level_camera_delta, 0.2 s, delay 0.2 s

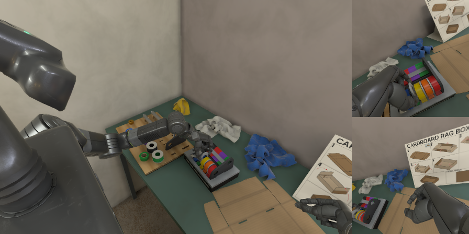R 356 532 274, -52 62 59, 84 26 47, 3, tips 15 33 124, 16 60 125, 6 44 74, -10 40 66, -21 39 60. L 113 633 557, 13 97 -23, -87 0 -50, 24, tips 15 -20 124, 14 -73 125, 6 -44 67, -10 -41 60, -22 -40 55. Base. Camera 741, -2 60 80, 100 3 0

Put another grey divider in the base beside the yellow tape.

R500500500t500499500i500500500m500500500r500500500l500500499 L501505497501501500485t500495499i501505499m500500500r500500500l500500500 B500500500
